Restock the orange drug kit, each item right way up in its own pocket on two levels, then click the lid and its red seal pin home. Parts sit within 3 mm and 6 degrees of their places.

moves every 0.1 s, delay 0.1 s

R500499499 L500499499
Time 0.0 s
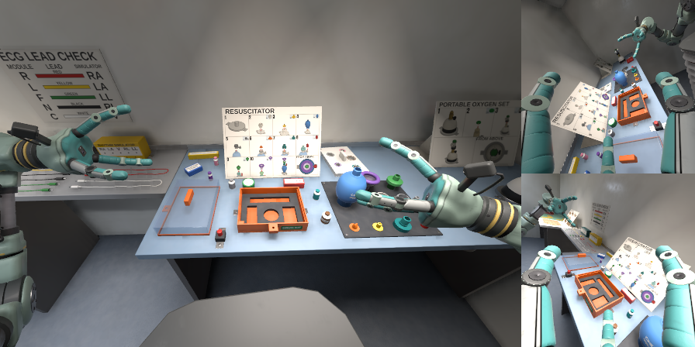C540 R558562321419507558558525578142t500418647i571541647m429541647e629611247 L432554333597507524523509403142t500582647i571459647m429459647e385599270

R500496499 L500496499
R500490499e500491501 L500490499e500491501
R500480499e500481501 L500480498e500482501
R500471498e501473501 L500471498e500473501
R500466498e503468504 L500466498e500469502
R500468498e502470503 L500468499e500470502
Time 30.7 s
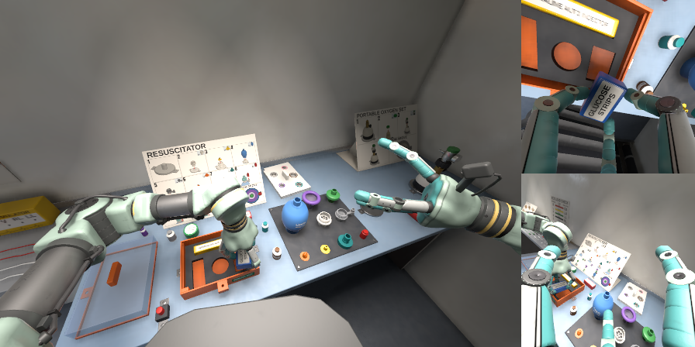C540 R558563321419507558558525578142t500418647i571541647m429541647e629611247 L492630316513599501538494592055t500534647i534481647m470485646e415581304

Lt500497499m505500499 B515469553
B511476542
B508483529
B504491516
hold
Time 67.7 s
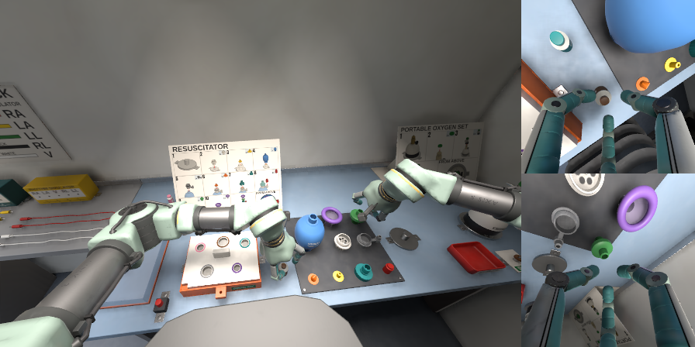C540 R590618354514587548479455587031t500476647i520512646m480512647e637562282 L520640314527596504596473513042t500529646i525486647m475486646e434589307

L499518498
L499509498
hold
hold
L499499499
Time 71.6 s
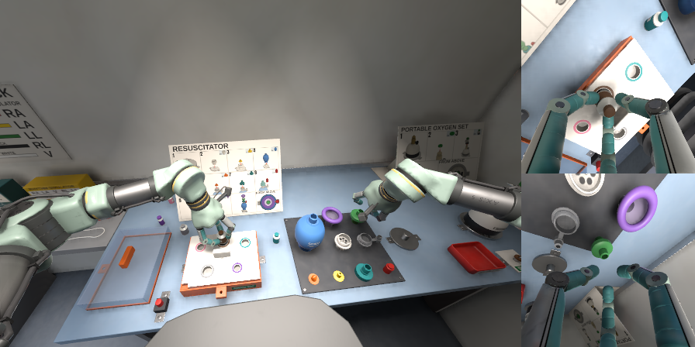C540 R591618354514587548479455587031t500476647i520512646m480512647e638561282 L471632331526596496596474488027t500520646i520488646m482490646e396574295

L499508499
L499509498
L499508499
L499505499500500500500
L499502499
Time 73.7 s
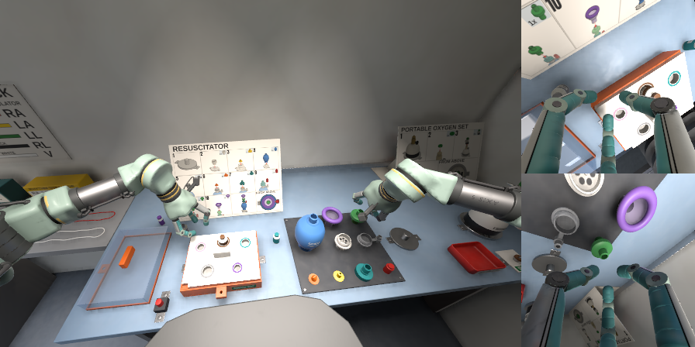C540 R591618354514587548479455587031t500476647i520512646m480512647e638561282 L447631341527596504595473517039t500527646i524486646m476486647e386572286

L457509517501484498500
L467510514501488499500
L479510508501492499500
L489508504
hold
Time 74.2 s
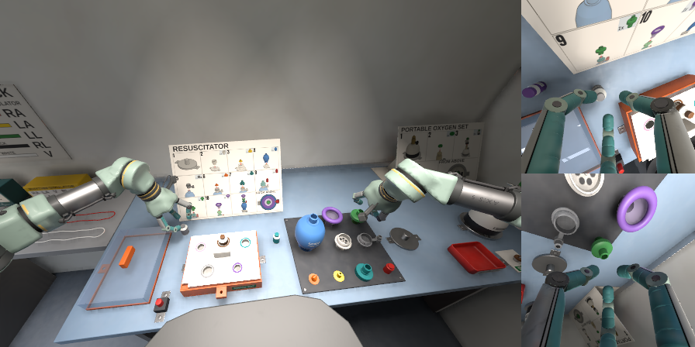C540 R591618354514587548479455587031t500476647i520512646m480512647e638561282 L431635348527596511589471536039t500527646i524486646m476486647e381574280

L499502499
hold
hold
hold
L499505498
L499511498500499500500
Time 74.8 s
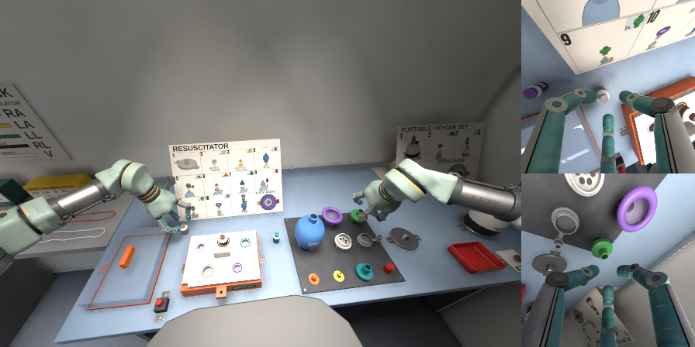C540 R591618354514587548479455587031t500476647i520512646m480512647e638561282 L430637348527596511589471536039t500527646i524486646m476486647e381575279

L499520498
L500524499
L500523499
L500518499
L500509499
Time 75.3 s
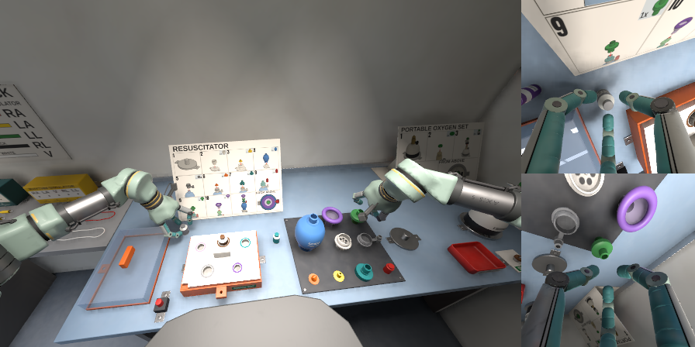C540 R591618354514587548479455587031t500476647i520512646m480512647e638561282 L430645348527596511588471537039t500527646i524486646m476486647e382579279

hold
hold
hold
L499499499t500492500i493504500m505503500
Lt500490500i491505500
Lt500495500i496502500m505503500
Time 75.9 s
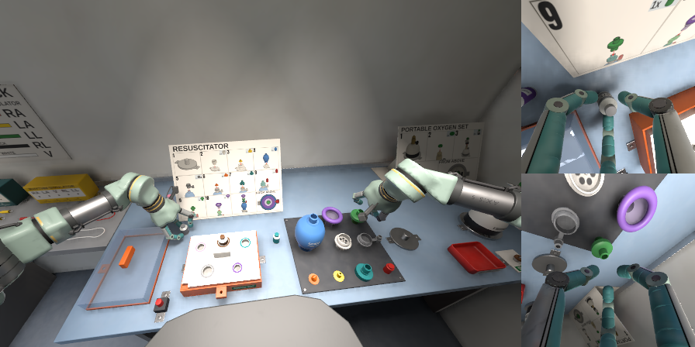C540 R591618354514587548479455587031t500476647i520512646m480512647e638561282 L430648348527596511588471537032t500523647i521488646m478488647e382581279

Lt500497500i496502500m505503500
Lt500498499i497501499m504502498
Lt500496498i495503497m505502497
L500495499
L500490499i496502498m504502498
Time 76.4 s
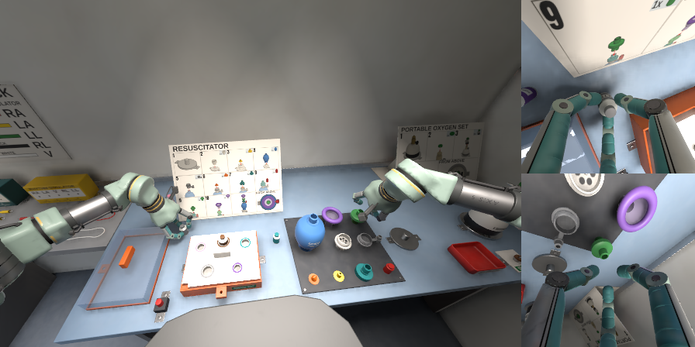C540 R591618354514587548479455587031t500476647i520512646m480512647e638561282 L430648348527596511588471537024t500519646i517490646m481489646e382581279

L502479497m503502499e499494501
L505471493
L512463484
L519461474
L527464464
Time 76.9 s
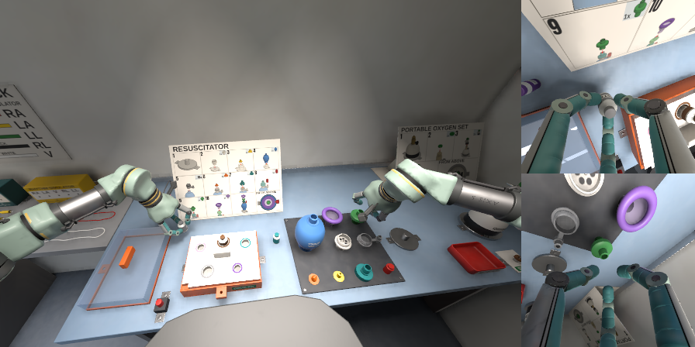C540 R591618354514587548479455587031t500476647i520512646m480512647e638562282 L433638345527596511588471537024t500518646i517490646m481489647e380578278

L532470457
L536478453
L537484452
L538490451
L537495452
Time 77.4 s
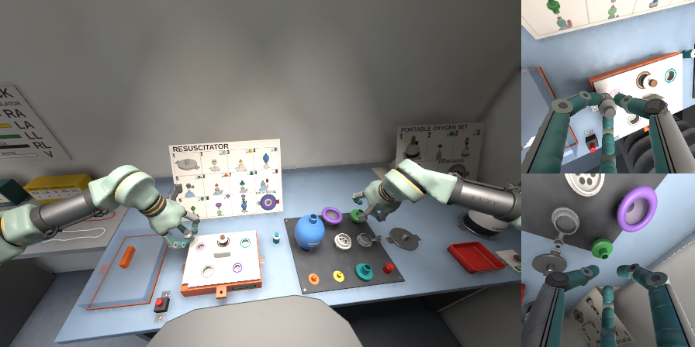C540 R591618354514587548479455587031t500476647i520512646m480512647e638562282 L448627327526596512588471537024t500518646i517490646m481489647e377574276

L535499455
L531502460
L524506468
L517509476
L510511486
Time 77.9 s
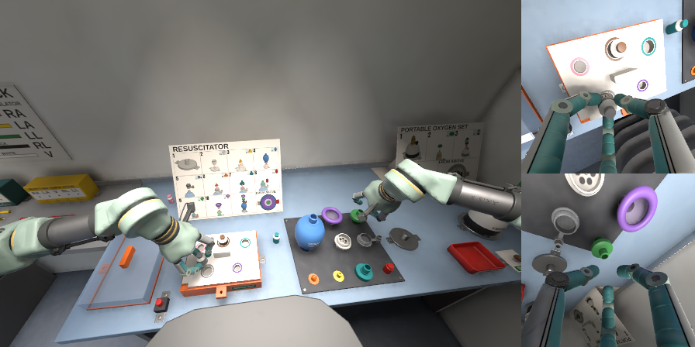C540 R591618354514587548479455587031t500476647i520512646m480512647e638562282 L462628310527596512588471537024t500518646i517490646m481489647e380577278

L504509493
L501506498
hold
hold
hold
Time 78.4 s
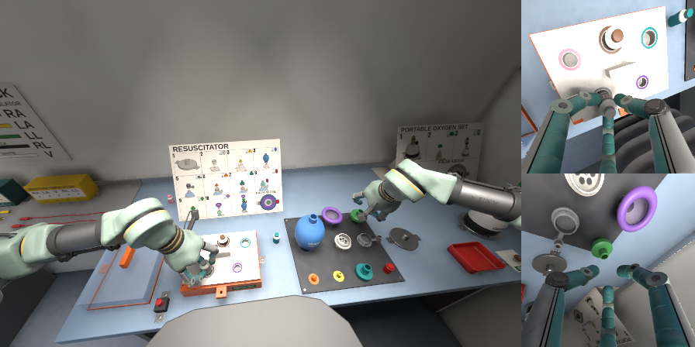C540 R591618354514587548479455587031t500476647i520512646m480512647e638562282 L464631308527596511588471537024t500518646i517490646m481489647e381580279

L500503499500500502500
L500507499500500503500
L500509499500500503500
L499508499t500498500m504503498
L499508499
L499509499
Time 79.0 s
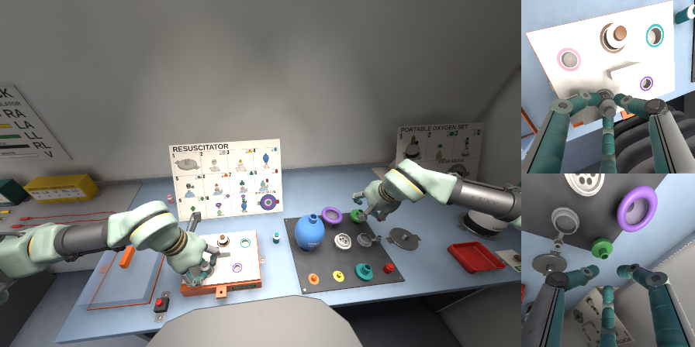C540 R591618354514587548479455587031t500476647i520512646m480512647e638562282 L464634308524596511589474537024t500518646i517490646m481489646e383581280

L499508499
L499505498
L499502499
hold
hold
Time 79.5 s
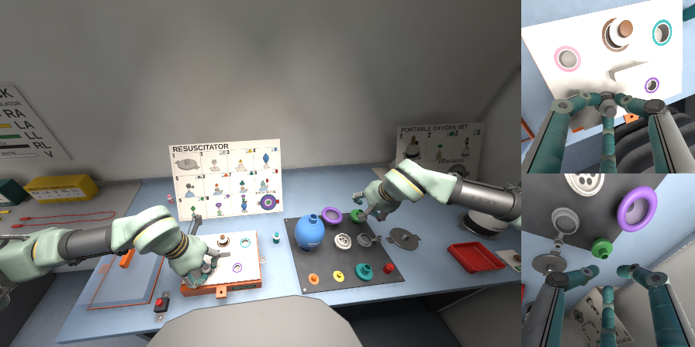C540 R591618354514587548479455587031t500476647i520512646m480512647e638562282 L464637308524596511589474537024t500519647i517490646m481490646e383583279

hold
Lt500499499i498501499m502501499
L500498499t500499500i499500500m501500500
L500496499t500502500i501499500m499499500
L500494499t500503500i503498500m497498500
L499491499t500504500i504498500m496498500
L499487498t500505500
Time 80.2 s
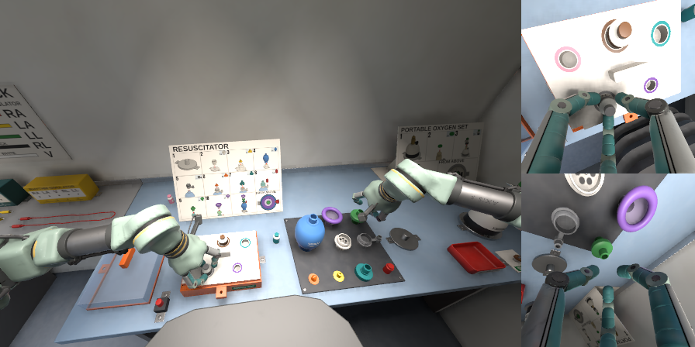C540 R591618354514587548479455587031t500476647i520512646m480512647e638562282 L464636308524596511589474537029t500521647i519489646m479488646e383583279

L499478498501500501500i502499500m499499500
L502470499503500502500i501499500
L510469505508498504500
L522476510513495505500
L536487518517493505500
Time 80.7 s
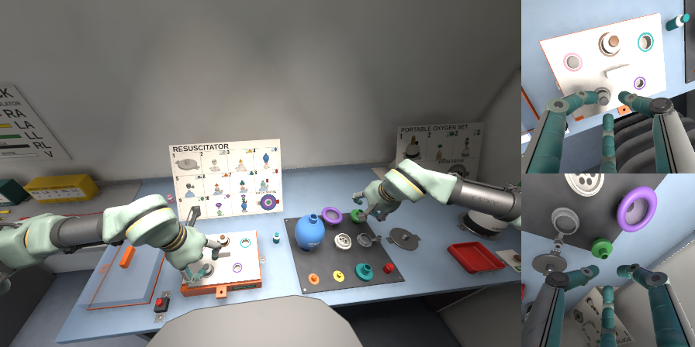C540 R591618354514587548479455587031t500476647i520512646m480512647e638562282 L465626309521596517589474537036t500526647i522487646m477487646e384577283

L547495524518491503500
L553501529515491500500
L555505531511492497500e555496535
L554508531506493494500e549491528
L553509532501494492500e545490523
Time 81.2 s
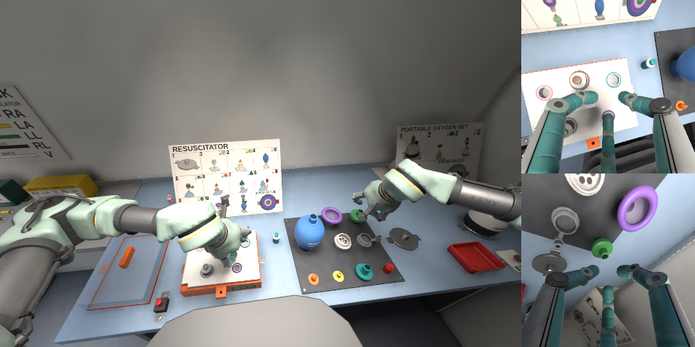C540 R591618354514587548479455587031t500476647i520512646m480512647e637562282 L485626322515591539585468542036t500526647i522487646m477487646e404575300

L552510532496494491500e543504516
L551512532492495491500e541516511
L548514529488496493500e539523507
L542514525487497494500e538521505
L532514519487498496500e533517503
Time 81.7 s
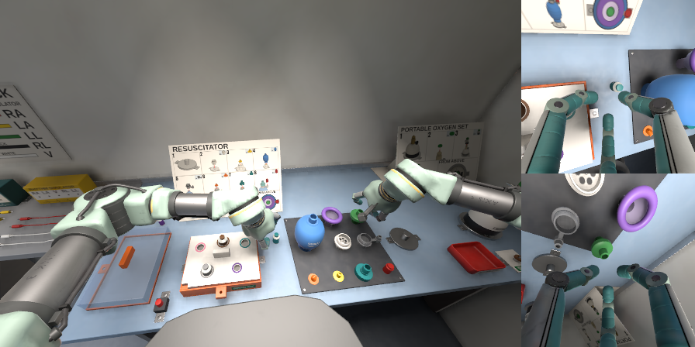C540 R591618354514587548479455587031t500476647i520512646m480512647e637562282 L508631336522592532578464552036t500526647i522487646m477487646e423576308

L522513513489498497500e525512502
L512511507492499498500
L505507503
L500503500498500499500
hold
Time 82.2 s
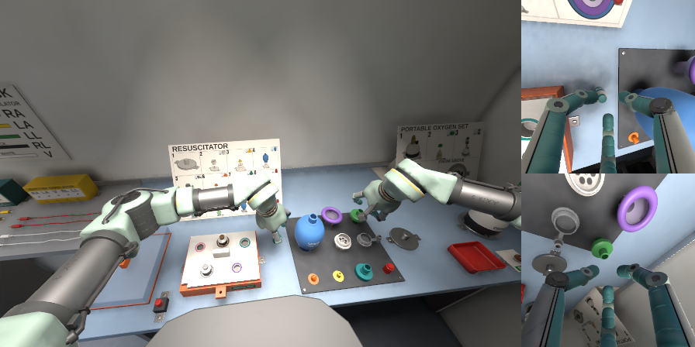C540 R590618354514587548479455587031t500476647i520512646m480512647e637561282 L516636341525595520575468558036t500526647i522487646m477487646e433581309

hold
hold
hold
L499505498
L499511498
L498520497
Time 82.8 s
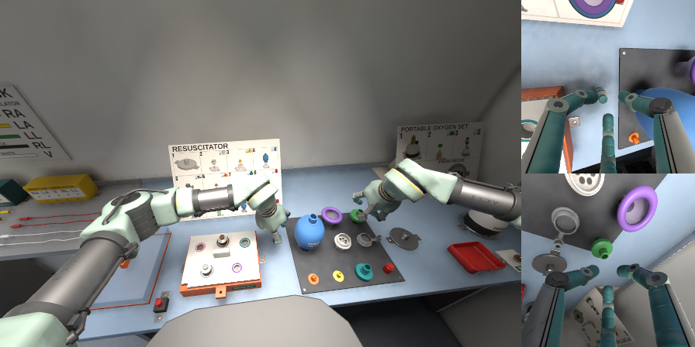C540 R590618354514587548479455587031t500476647i520512646m480512647e637561282 L516637341525595519575468558036t500526647i522487646m477487646e433582309

L498524498
L499523498
L499517499
L500509499
hold
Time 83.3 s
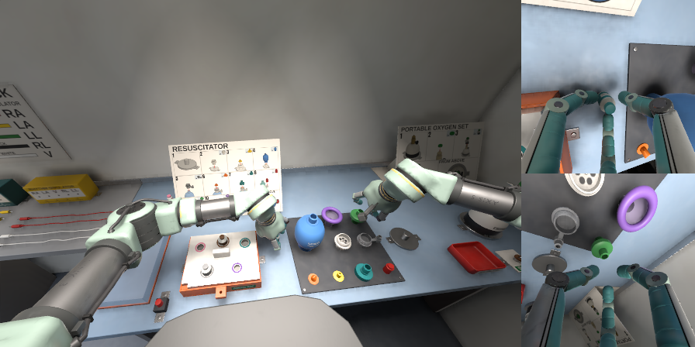C540 R590618354514587548479455587031t500476647i520512646m480512647e637561282 L515647340525595519575469558036t500526647i522487646m477487646e434588307

hold
hold
L499499499t500496500i497502500m503502500
L499500499t500495500i492505500m509505500
Lt500495500i496502500
Lt500495500i496502500m504502500
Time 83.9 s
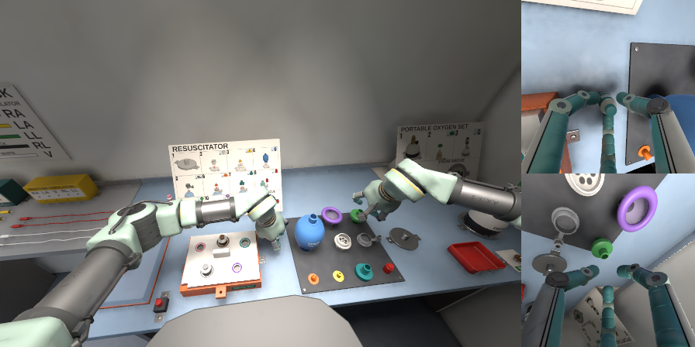C540 R590618354514587548479455587031t500476647i520512646m480512647e637561282 L515648340525595519575468558026t500522647i518490647m482490647e434589307

Lt500497500i499501500
L499498499t500497499i495503498m504502498
L499494499t500497498m505503497
L499489499t500496498i494503498m506504498
L499479499t500497499m505503498
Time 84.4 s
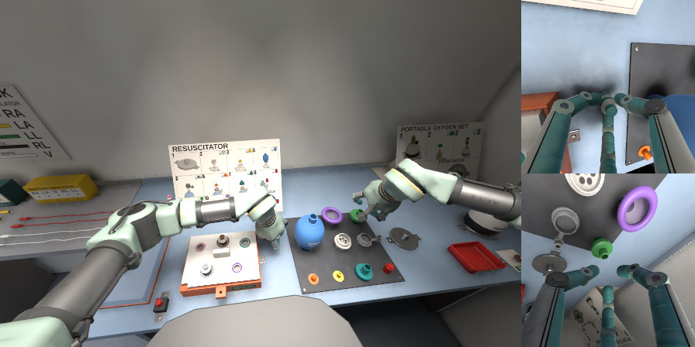C540 R590618354514587548479455587031t500476647i520512646m480512647e637561282 L515647340525595519575468558021t500519646i516491646m485491646e434589307

L497470498
L489461495500498501500
L478458491500494501500
L464463486500490500500
L453472483500487500500
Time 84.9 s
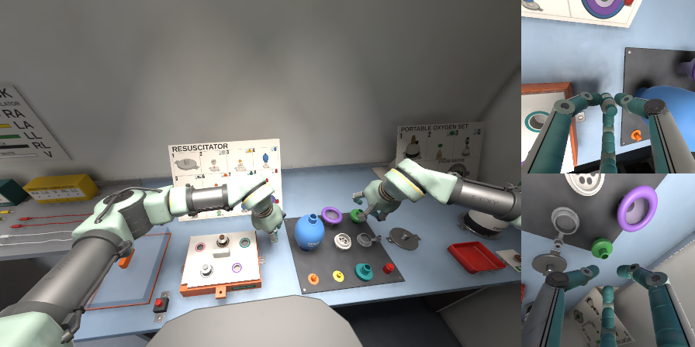C540 R590618354514587548479455587031t500476647i520512646m480512647e637561282 L511634339524595520573469561021t500519647i516491647m484491647e430580309

L450484481500486500500
L454491482500487500500t500496498i494503497m506503497
L463499485499489500500m507503497
L471503488499492500500i493503497
L483507492
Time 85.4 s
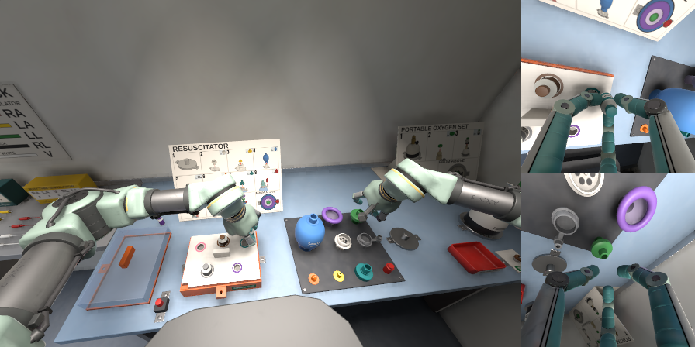C540 R591618354514587548479455587031t500476647i520512646m480512647e638561282 L492628332520595524560468573021t500519646i516491647m485491646e413576304

L491507496500498500500
L497505498
hold
hold
hold
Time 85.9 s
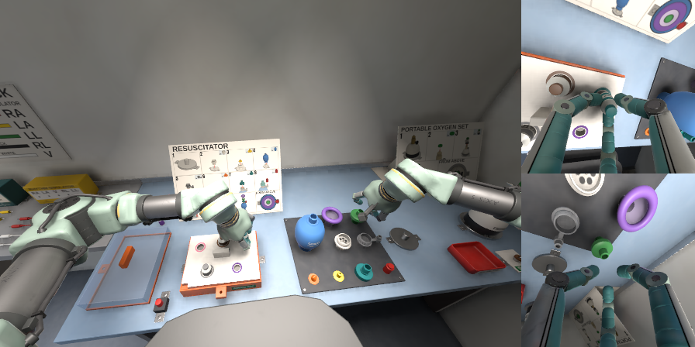C540 R591618354514587548479455587031t500476647i520512646m480512647e637561282 L489631330519595525558469575021t500519646i516491647m485491646e409578302

L500503499499500502500
L500507498497500504500
L500509498497500504500
L499508498
L499508499
L499509499
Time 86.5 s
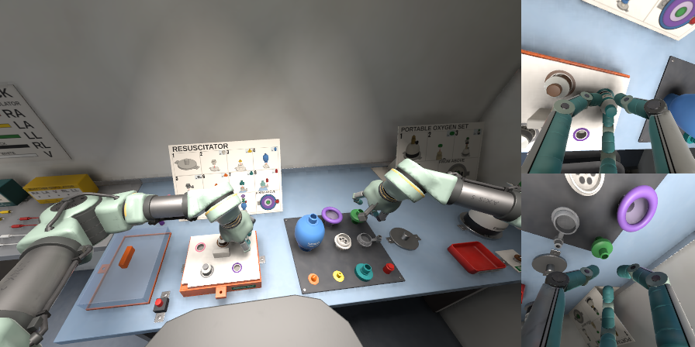C540 R591618354514587548479455587031t500476647i520512646m480512647e637561282 L489634330516596522559473576021t500519646i516491647m485491646e411578303

L499508499e501510497
L499505499
L499502499
hold
hold
L500499499t500497499i495502498m505502498
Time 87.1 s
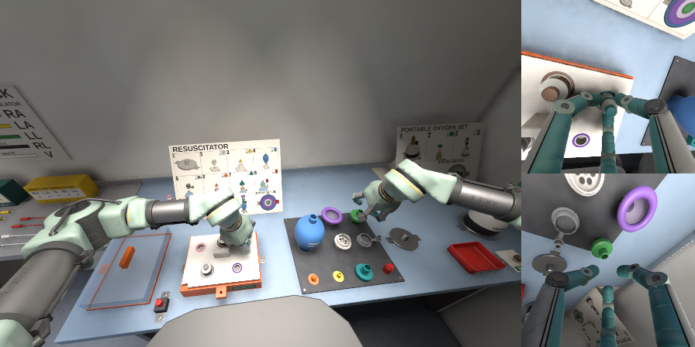C540 R591618354514587548479455587031t500476647i520512646m480512647e637562282 L489637330516596522559473576021t500519646i516491646m485491646e411582302

Lt500499500i498501500m502501500
L500497499t500501500i501500500m499500500
L499495499t500502500i502499500m498499500
L499491499t500503500i503498500m497498500
L498486498t500504500i503498500m497498500
L491479496501499500500t500502500i503498500m496498500
L480473493502498500500t500501500m497498500
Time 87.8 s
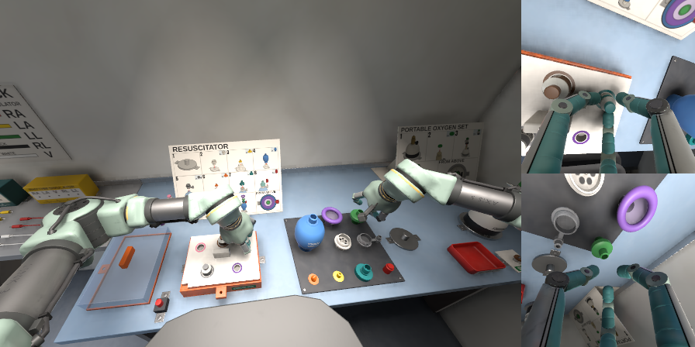C540 R591618354514587548479455587031t500476647i520512646m480512647e637562282 L489635330516596522559473576028t500523647i519489647m482490647e411580302

L464473489505496501500t500501500
L450476487508494501500
L439481486510492503500
L435484488510491504500
L433488492508490505500
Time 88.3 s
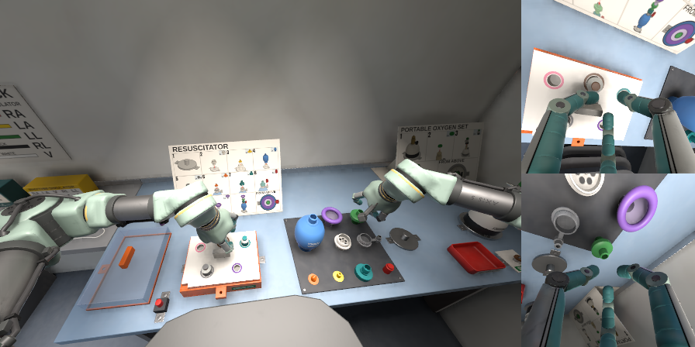C540 R591618354514587548479455587031t500476647i520512646m480512647e637562282 L474625326513594531554468577033t500524647i521488647m479488647e397573296

L433491497507490506500
L433493505506490506500
L434495511505490507500
L436498518504489506500
L439500525503489505500
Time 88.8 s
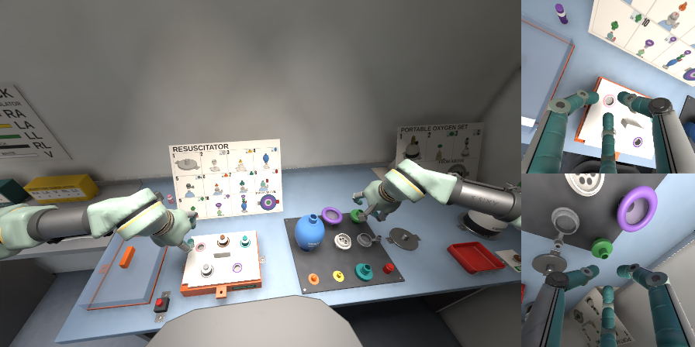C540 R591618354514587548479455587031t500476647i520512646m480512647e638562282 L445621326499591542546463581033t500524647i521488647m479488647e378567279

L443502534503490503500
L448504541503490501500
L454505548502491499500
L460506553502491497500
L467507558501492495500
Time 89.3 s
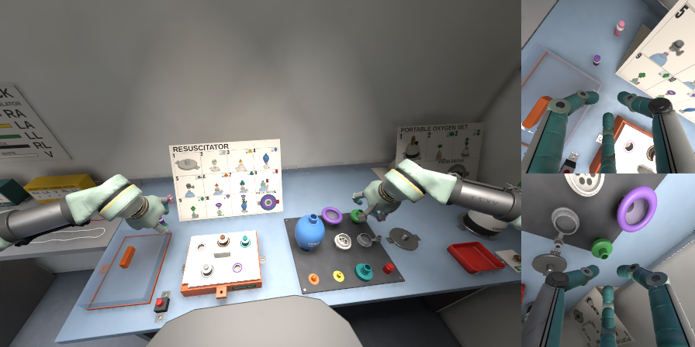C540 R591618354514587548479455587031t500476647i520512646m480512647e638562282 L420623341489589544534462586033t500524647i521488647m479488647e372567270

L472509560501493494500
L477511562499494492500
L481512562498495491500
L485513559497495491500
L489515552496496491500
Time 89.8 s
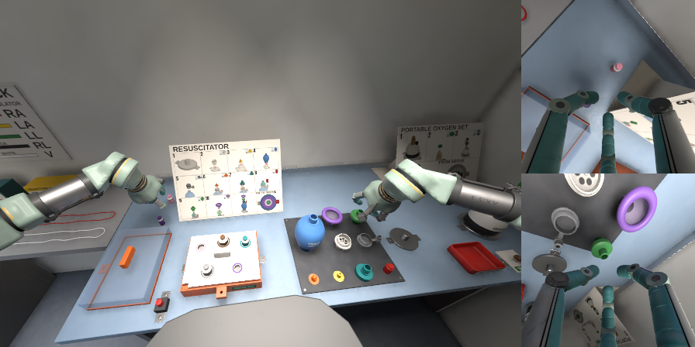C540 R591618354514587548479455587031t500476647i520512646m480512647e638562282 L407627367493591542521460589033t500524647i521488647m479488647e379571279

L493517541495497492500
L496518529495499493500
L499515517496500495500
L500511507498500496500
L500506501
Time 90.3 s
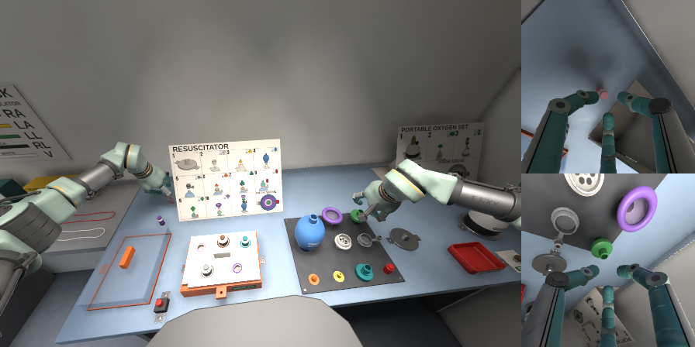C540 R591618354514587548479455587031t500476647i520512646m480512647e638562282 L403635384503594535513465593033t500524647i521488647m479488647e394574293

hold
hold
hold
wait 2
L501498498
hold
